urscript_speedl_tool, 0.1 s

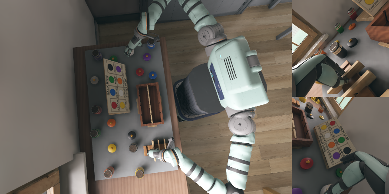R -65 938 398, 0 100 0, -81 0 -58, 81, tips 13 -10 103, 18 89 104, 3 90 105. L 39 1050 -163, 0 100 0, 99 0 12, 4, tips 12 -28 105, 17 -43 106, 3 -46 105. Base. Camera 1105, 0 99 14, 100 0 0

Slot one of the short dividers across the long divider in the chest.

speedl(in_tool([0.000, 0.000, 0.000, 0.00, 0.00, 0.00]), a=5) # right
rq_move(0) # right
set_thumb([0.000, 0.000, 0.000]) # right
set_index([0.000, 0.000, 0.000]) # right
set_middle([0.000, 0.000, 0.000]) # right
speedl(in_tool([0.000, 0.000, 0.000, 0.00, 0.00, 0.00]), a=5) # left
rq_move(255) # left
set_thumb([0.010, -0.029, -0.009]) # left
set_index([0.000, 0.000, 0.000]) # left
set_middle([0.000, 0.000, 0.000]) # left
set_base([0.000, 0.000, 0.00])
